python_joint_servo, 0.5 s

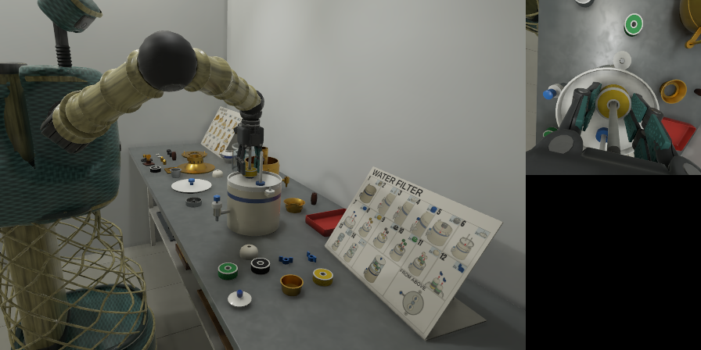R joints 135 57 45 121 -72 -74 -40, 621 -297 207, 1 0 -100, 100 4 1, 51. Torso joints 549. Base. Camera 204 -1388 557, 38 87 -31, 92 -38 4
arm.servo_j([2.361, 0.988, 0.782, 2.105, -1.265, -1.293, -0.704])
arm.gripper.move(0.051)
torso.move(0.549)
base.move(0.000, 0.000, 0.000)

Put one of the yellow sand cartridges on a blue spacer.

arm.servo_j([2.361, 0.989, 0.781, 2.105, -1.266, -1.293, -0.705])
arm.gripper.move(0.065)
